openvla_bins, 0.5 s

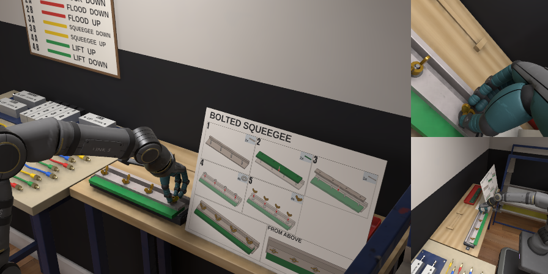R -76 143 1329, 2 89 45, 60 -37 71, 15, tips 14 22 105, 17 50 105, 4 51 105. Base. Camera 784, -2 -89 -45

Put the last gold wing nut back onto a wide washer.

133 124 132 128 128 128 187 127 112 127 128 144 128 128 144 128 128 128 128
